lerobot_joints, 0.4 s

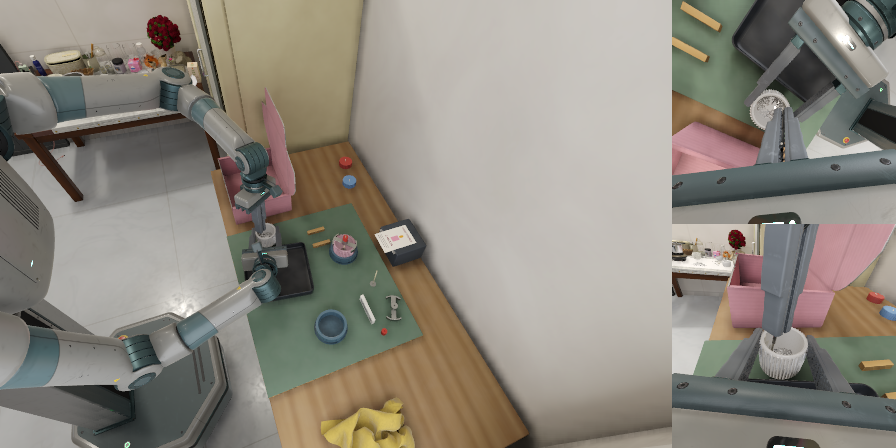R joints 12 -6 -13 85 -119 68 -72, 576 124 52, 22 91 -35, 97 -24 0, 65. L joints 68 33 -88 101 76 -79 16, 560 110 99, -6 -13 -99, -79 -60 13, 3. Torso joints 824. Base. Camera 488 -554 989, 27 54 -80, 92 -38 6
{"right_j1.pos": 11.7, "right_j2.pos": -5.8, "right_j3.pos": -12.6, "right_j4.pos": 85.5, "right_j5.pos": -118.8, "right_j6.pos": 68.2, "right_j7.pos": -71.9, "right_grip.pos": 51, "left_j1.pos": 68.4, "left_j2.pos": 32.6, "left_j3.pos": -87.5, "left_j4.pos": 100.7, "left_j5.pos": 76.2, "left_j6.pos": -78.8, "left_j7.pos": 15.5, "left_grip.pos": 3, "t1.pos": 823.6, "forward.pos": 0.0, "left.pos": 0.0, "turn_left.pos": 0.0}

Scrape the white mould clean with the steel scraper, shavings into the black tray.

{"right_j1.pos": 11.9, "right_j2.pos": -6.1, "right_j3.pos": -12.9, "right_j4.pos": 84.2, "right_j5.pos": -119.2, "right_j6.pos": 67.7, "right_j7.pos": -72.6, "right_grip.pos": 43, "left_j1.pos": 69.4, "left_j2.pos": 33.3, "left_j3.pos": -86.7, "left_j4.pos": 101.3, "left_j5.pos": 79.4, "left_j6.pos": -80.6, "left_j7.pos": 11.2, "left_grip.pos": 0, "t1.pos": 823.2, "forward.pos": -0.1, "left.pos": 0.0, "turn_left.pos": 0.0}
